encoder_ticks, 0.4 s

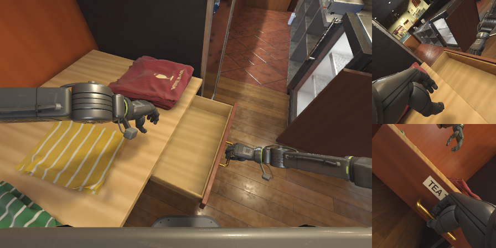R joints 51 60 -105 89 12 28 35, 412 -193 669, 18 40 -90, 33 84 44, 2, tips 13 32 104, 18 47 106, 0 47 106, -12 49 103, -25 46 93. L joints 99 59 -105 140 57 -58 57, 405 115 929, 0 -1 -100, -83 56 0, 29, tips 12 -18 104, 17 -60 105, 3 -60 105, -11 -60 102, -23 -62 92. Torso joints 669. Base. Head 0 54. Camera 128 2 1328, 58 0 -82, 0 -100 0
2624,2728,855,3058,2189,2363,2445,2,13,32,104,18,47,106,0,47,106,-12,49,103,-25,46,93,3179,2718,849,3639,2691,1389,2702,29,12,-18,104,17,-60,105,3,-60,105,-11,-60,102,-23,-62,92,669,0,0,2048,2048,2667

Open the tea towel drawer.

2621,2756,852,3064,2187,2380,2446,0,19,70,77,16,22,93,4,35,99,-9,41,99,-23,41,91,3179,2717,850,3640,2689,1387,2705,29,12,-19,104,17,-60,105,3,-59,105,-11,-60,102,-23,-62,92,669,0,0,2048,2047,2667
